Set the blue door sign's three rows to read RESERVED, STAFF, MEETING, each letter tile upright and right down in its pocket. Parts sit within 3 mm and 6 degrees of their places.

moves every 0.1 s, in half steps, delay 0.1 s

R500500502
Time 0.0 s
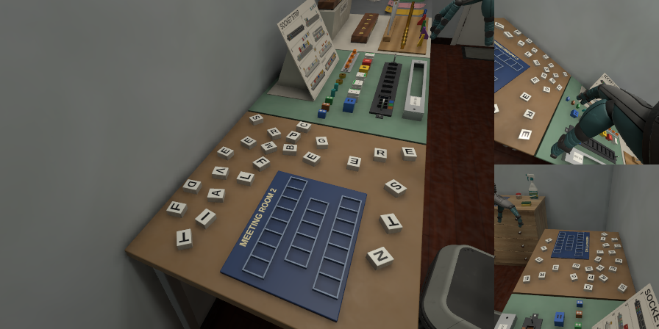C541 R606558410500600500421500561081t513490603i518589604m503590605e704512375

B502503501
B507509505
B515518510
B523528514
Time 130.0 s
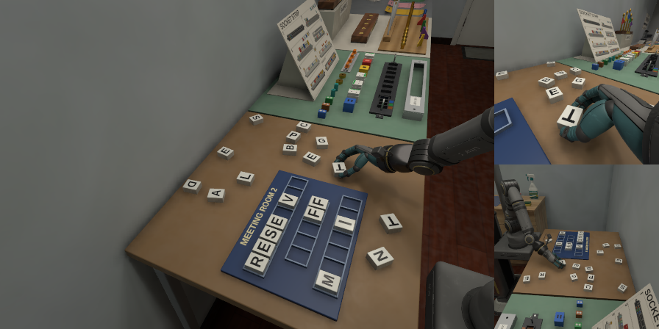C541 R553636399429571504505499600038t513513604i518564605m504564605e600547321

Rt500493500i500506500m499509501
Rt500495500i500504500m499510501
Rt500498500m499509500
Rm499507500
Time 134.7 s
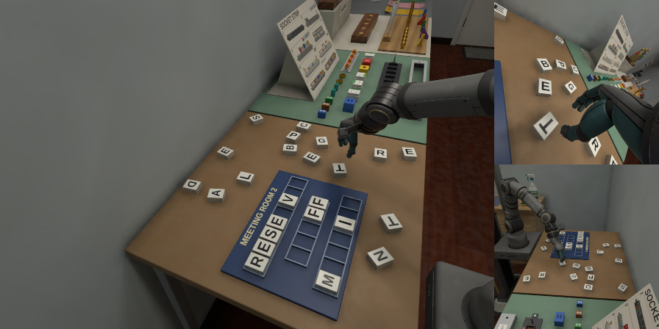C541 R555623404500600500485500599036t514517604i517564605m503568605e599546317

R475516520502422500500
R477516508500414500500m500502501
R481516497500406502500i500502500m500501500e537514553
R489516480500400502500t500498500e545518554
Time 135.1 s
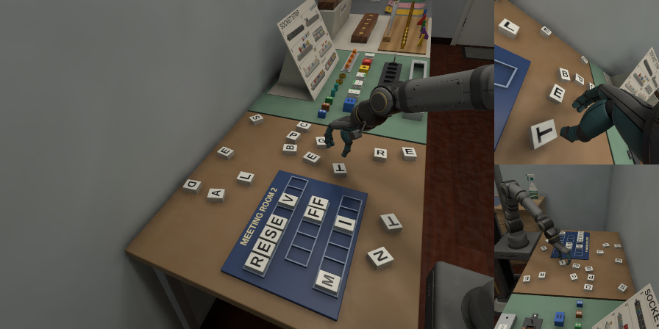C541 R550626408501600499443501582041t512513605i517567606m503567605e600548324

R499514468500396502500
R508512460500402502500
R514510461500414502500
R514508471500440500500
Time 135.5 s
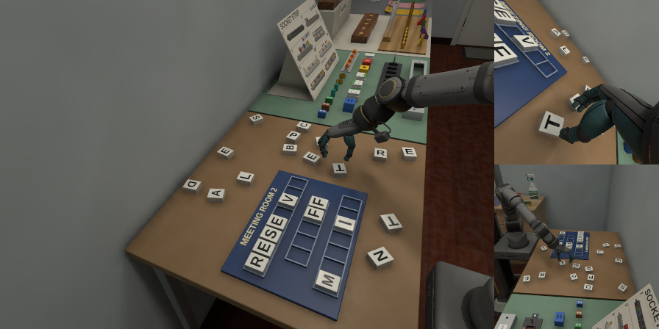C541 R550629403500600500406500535043t512512605i517567606m503567605e608551333

R509504482500464500500
hold
hold
hold
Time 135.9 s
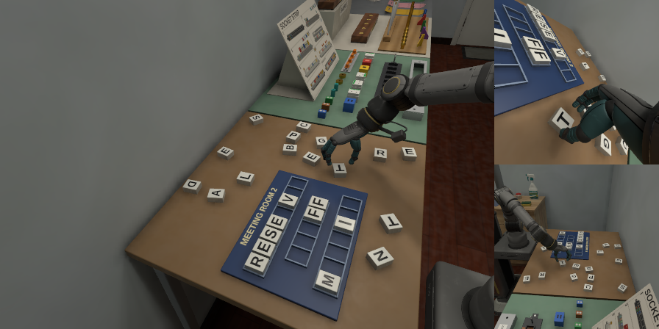C541 R552630399500600500400500507043t512511605i517567606m503567605e610553336

R500512500
R502524502
R502532502
R500528502t500503500i500497500m500497500
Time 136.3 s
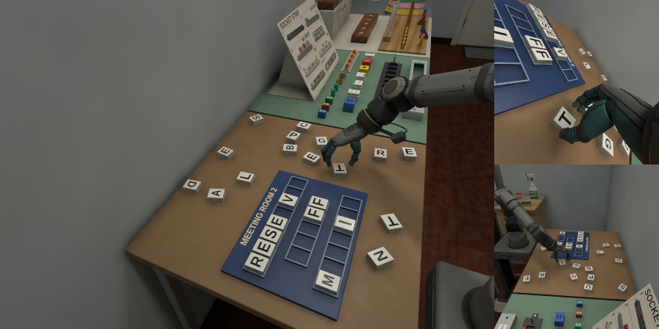C541 R552631399500600500400500507043t512511605i517567606m503567605e610553336

R498518500t500509500i500491500m500492500
R498510500t500506500i500493500m500493500
Rt501510498i500493498m500497499
Rt500501500i500496500m500498500
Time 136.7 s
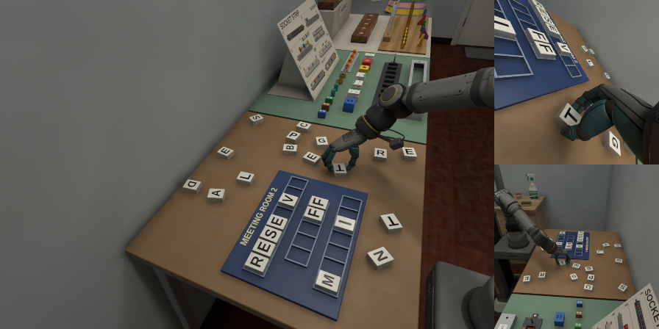C541 R552635399500600500400500507031t512517605i517561606m504561605e611554338

Rt500503500i500496500
Rt501516496i500488497m500493498
Rt503530489i500480493m500490496
Rt504535485i499477491m500489496
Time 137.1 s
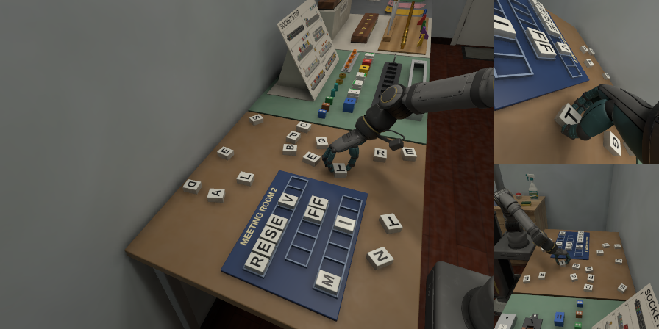C541 R552636399500600500400500507028t512518605i517559606m504560605e611554338

hold
R500496500t504534485i499476491m500488496
R500486500t504533486i501476491
R498474500t503530488i501478492m501489497
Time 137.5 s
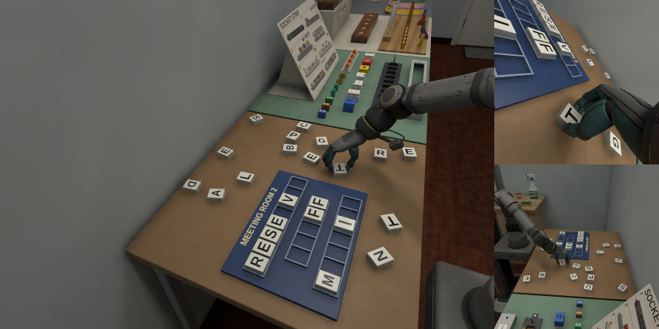C541 R552636399500600500400500507026t513520604i516558605m503559605e611554338

R486462502500506500500t503527490i500480493m501490497
R470456505500514500500t502525491i500482494m501491497
R436458508500534498500t502523492i501483495m501492497
R407464511501554496500t501522493i500484495m501492498
